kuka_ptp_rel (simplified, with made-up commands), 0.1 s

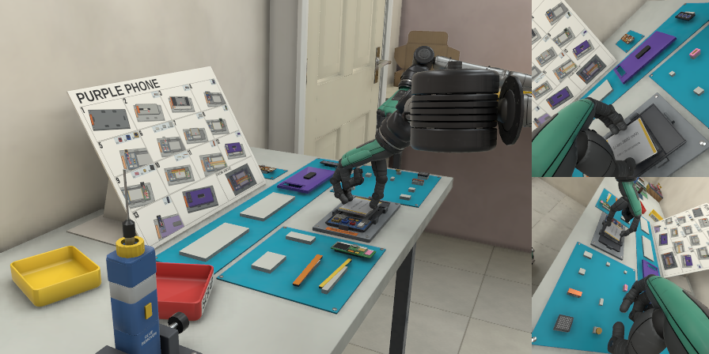R joints 64 55 -46 74 100 -83 -63, 552 -317 926, 0 -1 -100, 28 96 -1, 7, tips 17 31 106, 18 63 108, 6 43 74, -10 40 66, -22 39 60. L joints 95 23 -100 98 49 -71 81, 540 -17 888, 0 0 -100, -100 7 0, 41, tips 14 -18 124, 23 -73 125, 6 -76 125, -10 -43 56, -22 -42 51. Torso joints 242. Base. Camera 216 945 1263, 46 -83 -31, -87 -49 1

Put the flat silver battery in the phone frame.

R: GRIP(6.5)
L: PTP_REL {A1 -0.22, A2 -0.47, A3 0.10, A4 -0.28, A5 -0.22, A6 -0.99, A7 1.34}
L: GRIP(26.6)
